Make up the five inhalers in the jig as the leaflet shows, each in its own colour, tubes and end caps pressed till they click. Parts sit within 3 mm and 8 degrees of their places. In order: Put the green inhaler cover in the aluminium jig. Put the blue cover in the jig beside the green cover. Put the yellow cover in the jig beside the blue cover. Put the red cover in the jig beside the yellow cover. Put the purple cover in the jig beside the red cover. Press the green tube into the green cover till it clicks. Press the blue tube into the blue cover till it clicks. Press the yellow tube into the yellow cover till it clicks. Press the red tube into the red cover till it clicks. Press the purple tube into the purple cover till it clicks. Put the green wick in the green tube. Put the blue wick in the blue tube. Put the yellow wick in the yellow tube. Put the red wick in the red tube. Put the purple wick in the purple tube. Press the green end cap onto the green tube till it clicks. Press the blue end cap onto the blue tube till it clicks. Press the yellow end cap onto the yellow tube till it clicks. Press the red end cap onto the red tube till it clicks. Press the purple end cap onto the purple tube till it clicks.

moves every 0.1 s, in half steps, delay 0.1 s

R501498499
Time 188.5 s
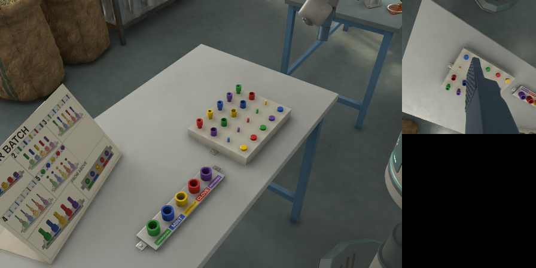C543 R586649509500600500463500407090e642527458

B504502500
B514509500
R498498496 B527517500
B538524500
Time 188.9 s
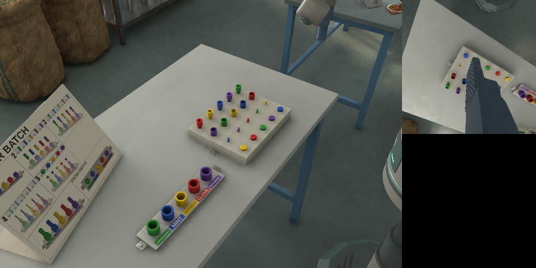C543 R580649508500600499463500407090e635528457

B546528500
B549530500
B548530500
B542526500
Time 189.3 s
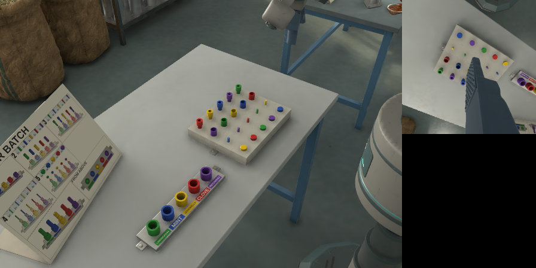C543 R556649504501600500463500407090e613528453

B533520500
B520512500
hold
hold
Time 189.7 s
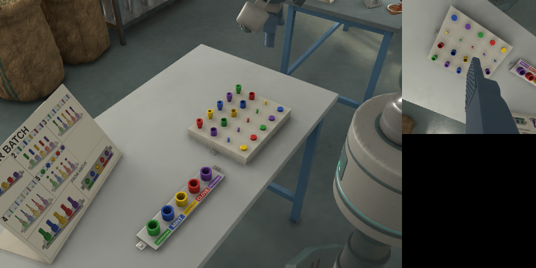C543 R545649502501600500463500407090e602527451

hold
hold
hold
hold
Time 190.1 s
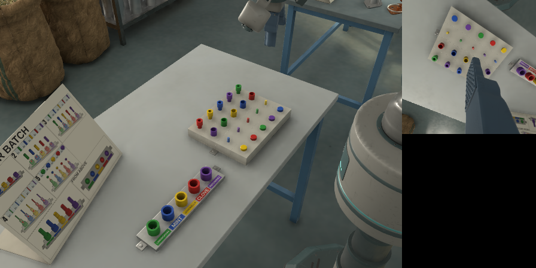C543 R546649503501600500463500407090e602528451

hold
hold
R501504499e497508503
R500518497e497522503
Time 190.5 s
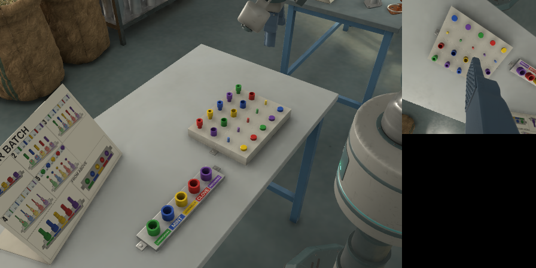C543 R546649503500600500463500407090e602528451

R500536497e497538503
R503548497e496546504
R503552497e495548506
R501546499e496546504
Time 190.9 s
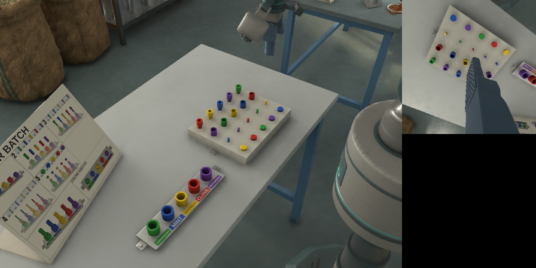C543 R546659503501600500463500407090e601537452

R501542499e497544503
R501538499e499542501
R503536497e499542501
R501530496e501540499
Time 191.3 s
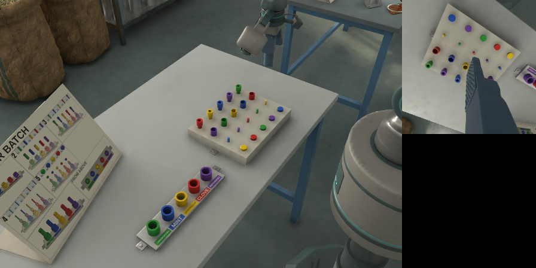C543 R546667503501600500463500407090e601543452

R501518496e503532497
R501504499
hold
hold
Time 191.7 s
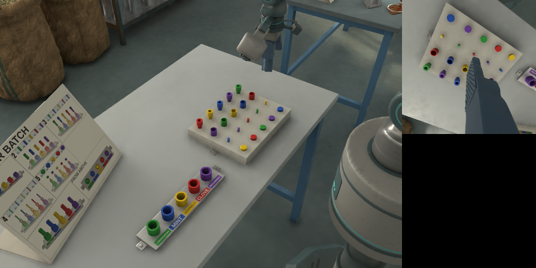C543 R546670503500600500463500407090e602549451

hold
R498502496500500500460
R490512493500502500460
R476526491500506500460
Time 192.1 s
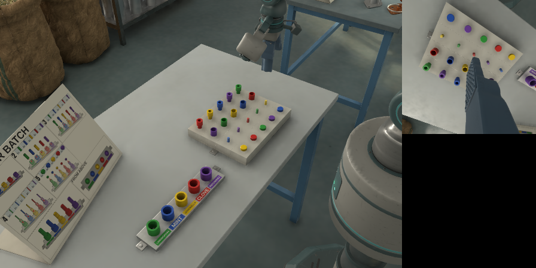C543 R545672502501600500462500407076e601550452

R460542487500508500460
R449556485501510501477
R440564482501512501500
R436568481501514501500
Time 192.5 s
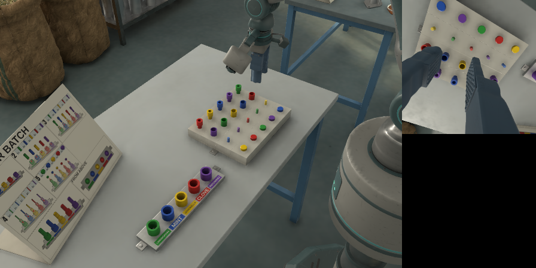C543 R536681500501600500456500410028e594553455

R436570481500514503500
R436570481500514503500
R437570482500514503500
R439570481501514501500
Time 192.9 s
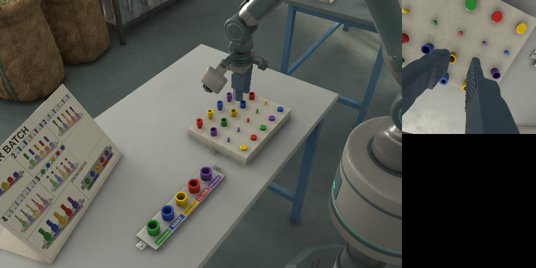C543 R521699496501600500446500416028e575565461

R446566482501512501500
R456558486500510503500
R470546491
R483532495
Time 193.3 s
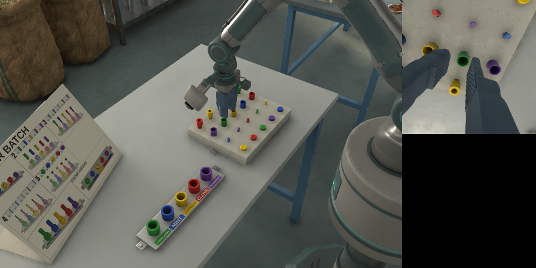C543 R511712493501600500440500420028e564574463

R494514497
hold
hold
hold
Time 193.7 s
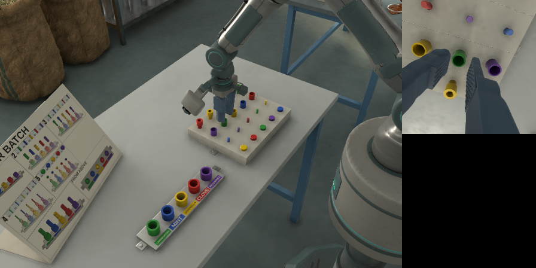C543 R510714493500600500440500420028e563576463

hold
hold
hold
R503496497
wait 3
R501500501
R503502503
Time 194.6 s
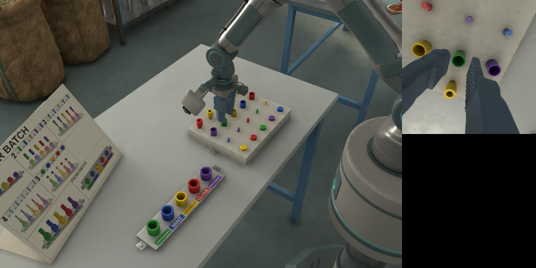C543 R510714493500600500440500420028e563575464

R503508503
R503514500
R503526500
R503534500
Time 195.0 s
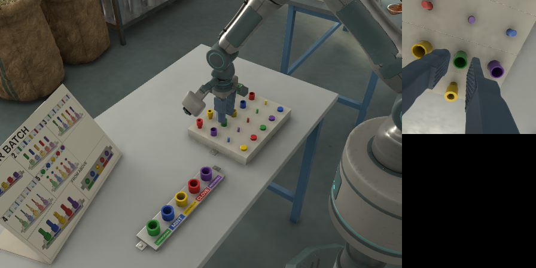C543 R510716494500600500440500420028e562578465

R503526503
R503512503
hold
R503498497
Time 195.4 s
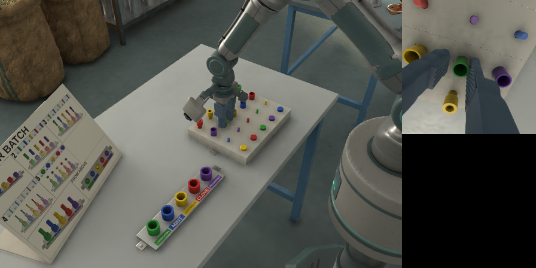C543 R511721494500600500440500420028e560580466

R501498499500500500486
R501498499
hold
hold
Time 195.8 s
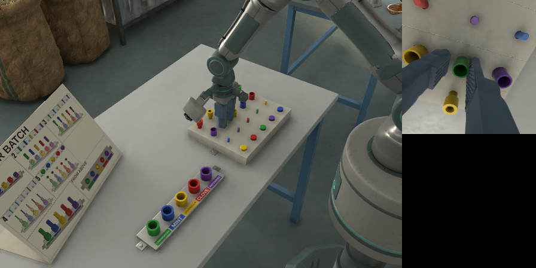C543 R511722494500600500440500420021e560580466

hold
hold
R501482499
R501466499
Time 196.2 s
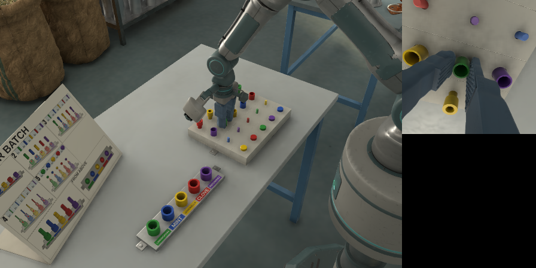C543 R511721494500600500440500420021e560580466

R501442496
R498428487
R483432459
R467450430500500500500
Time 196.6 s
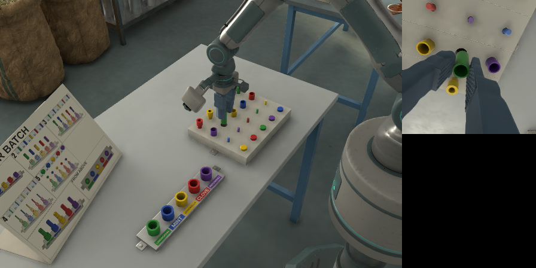C543 R509708491500600500440500420021e566572461

R456474409
R452490402
R453500401
R453502401
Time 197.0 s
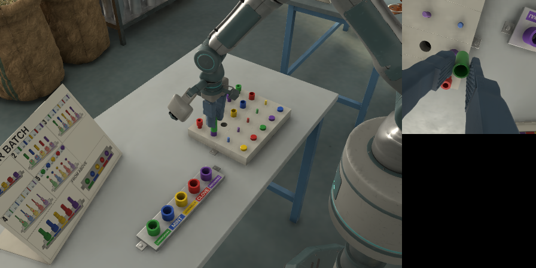C543 R501705474500600501440501420021e563571452

R455500402497500503500
R455500402
R455502402
R452502402
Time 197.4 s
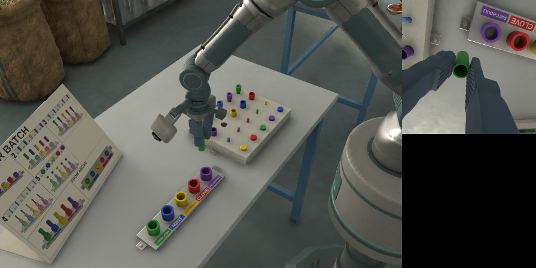C543 R489705450500600500440500420021e557573439

R453500404496500502500
R456500404
R455500405
R453502404
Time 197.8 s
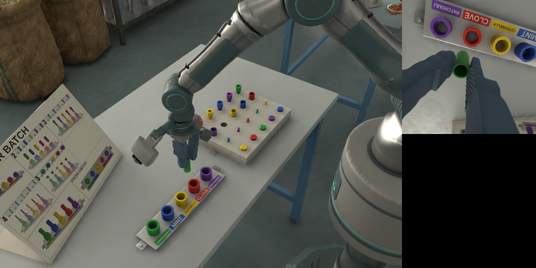C543 R479706430500600499440499420021e551578429

R453500404
R455500405
R455500405
R456502406497500503500
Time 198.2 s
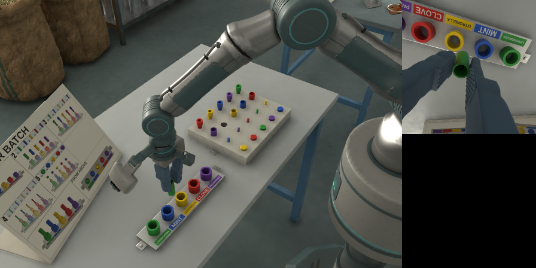C543 R469707409500600499440499420021e546585418

R461504413
R467506427
R474510448
R486512468
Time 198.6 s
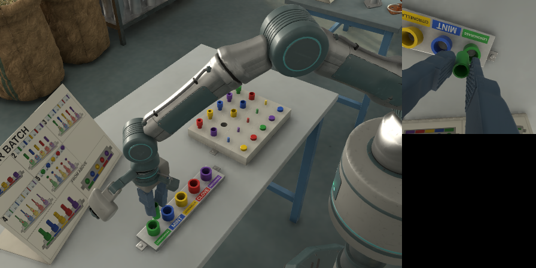C543 R461709393499600499440498420021e542594410

R494506486
hold
hold
hold
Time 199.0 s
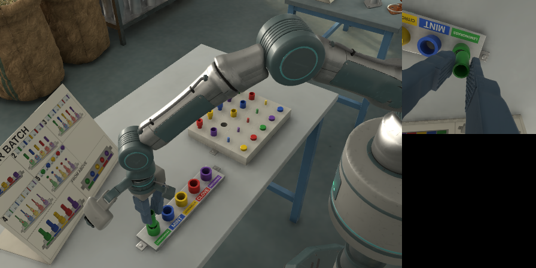C543 R460710391498600498440498420021e541595409

hold
hold
R504496504
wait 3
R500504503
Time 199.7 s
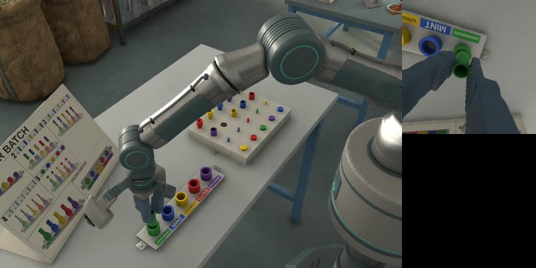C543 R460710391498600498440497420021e541595409

R497512506500500497500
R499512507
R500508503
R504508501
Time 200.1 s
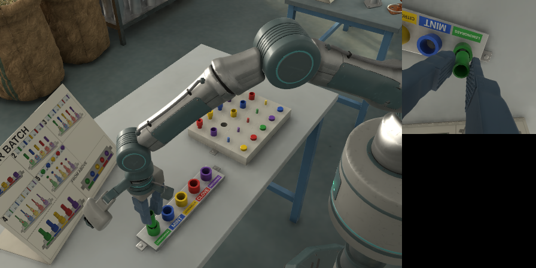C543 R459713392500600498440498420021e540598410

R504514501
R504524501
R501530501
R501524501
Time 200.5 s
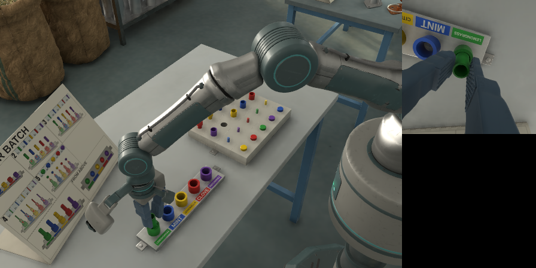C543 R460718392500600498440498420021e538601409

R503514500
hold
hold
hold
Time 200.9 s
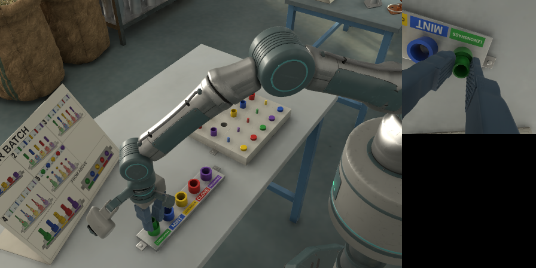C543 R460720392500600498440498420021e538602409

R503498503500500500510
R503498503500500500507
hold
hold
R503496500
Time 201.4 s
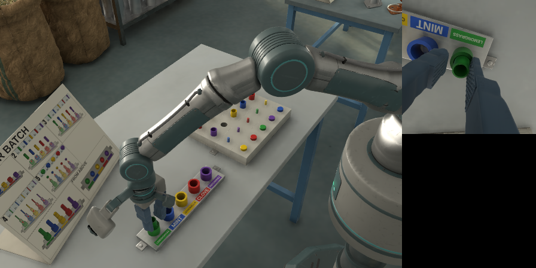C543 R460720392500600498440499420028e537602409

hold
hold
hold
R501474499
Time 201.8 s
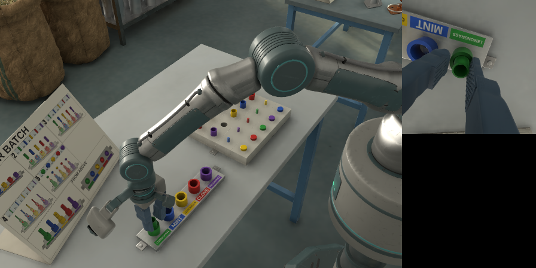C543 R460720392500600498440499420028e538602409

R503454503
R516442526
R533448556
R545462581
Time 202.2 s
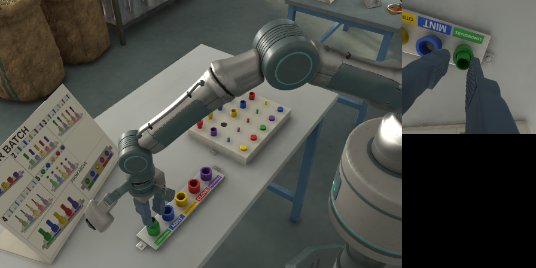C543 R461712395500600498440498420028e542593412

R555482596501500499500
R558494602
R558498602
R558498602
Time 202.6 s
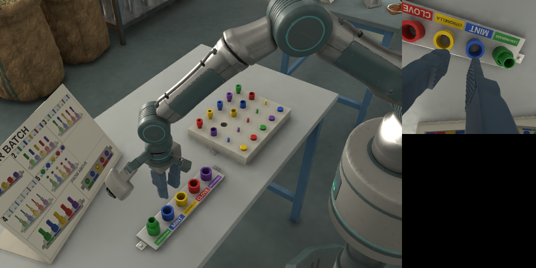C543 R471708413500600498440498420028e546585420

R560498603
R560498603503500500500
R557498603
R558498602
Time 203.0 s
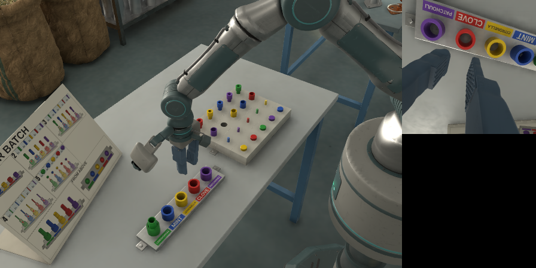C543 R484709437499600499440499420028e553576434

R560500603
R560500603
R557498603
R558498602
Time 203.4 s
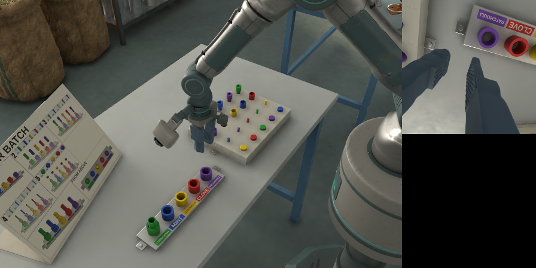C543 R496709459499600499440498420028e559573446

R558498602
R558498602
R558500602
R558500602
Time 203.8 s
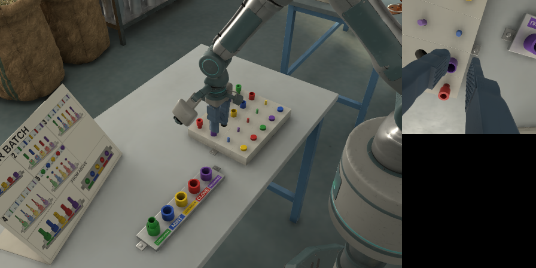C543 R508709481499600498440498420028e565571458

R558500602504500498500
R557500600
R555500599
R552504590
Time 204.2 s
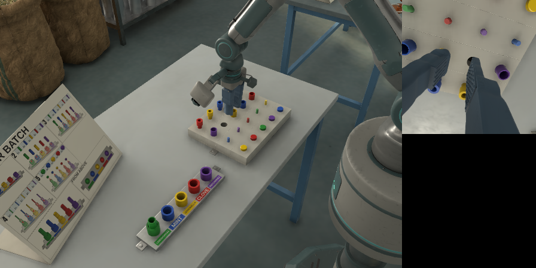C543 R518710499499600499440499420028e569572466

R545508578
R531514554
R519516532
R509510511
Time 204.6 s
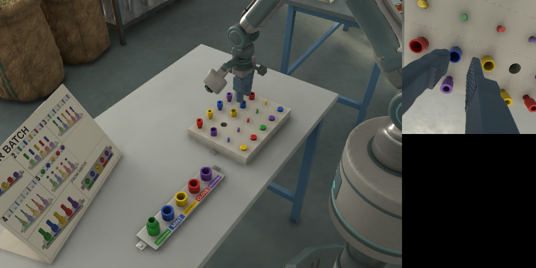C543 R527712517500600499440499420028e574575477

hold
hold
hold
hold
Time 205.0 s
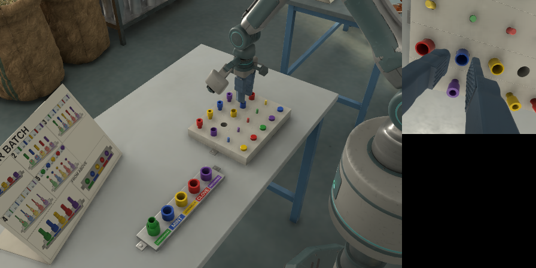C543 R528713518500600500440500420028e573575477

hold
R501498496
R500498494
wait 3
R501508496
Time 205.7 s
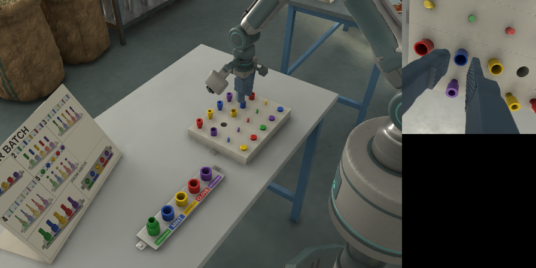C543 R528713518500600500440500420028e573575477

R501520496
R503532497
R503536500
R503526500
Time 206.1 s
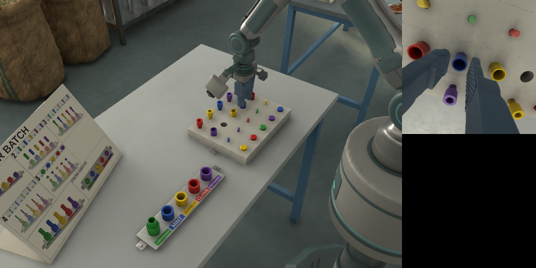C543 R528720518500600500440500420028e571579479

R503510500
R504500498
hold
hold
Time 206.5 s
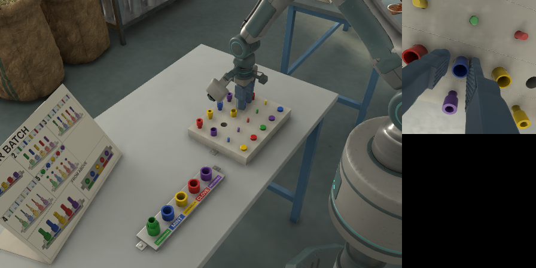C543 R528722518500600500440500420028e570580480

R500496497500500500486
hold
hold
R501498499
hold
